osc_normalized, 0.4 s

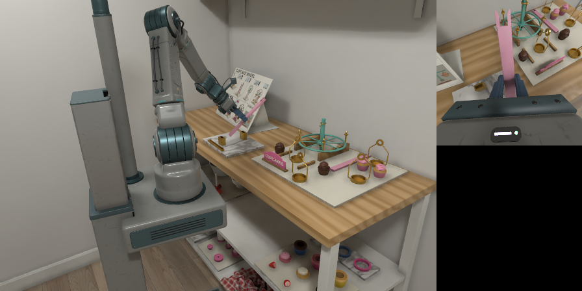R 435 332 1022, 68 -19 -71, -24 -97 3, 23. Base. Camera -108 -881 1464, 30 87 -39, 94 -35 -5

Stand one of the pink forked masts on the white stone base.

[-0.120, 0.131, -0.006, 0.024, -0.059, 0.344, 1.00, 0.000, 0.000, 0.000]
